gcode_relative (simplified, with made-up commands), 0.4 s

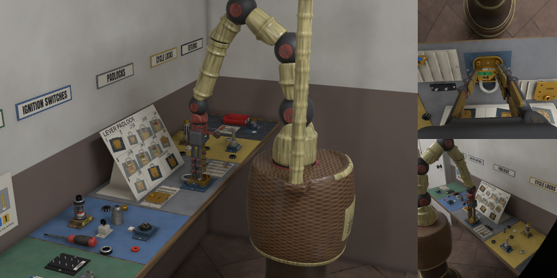R 429 -22 62, -1 -1 -100, -3 100 -1, 50. Base. Camera -413 1736 892, 39 -86 -34, -91 -41 0

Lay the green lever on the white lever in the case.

G91 G1 X0.0 Y8.3 Z-5.8 A0.0 B0.0 C0.0 S44.4
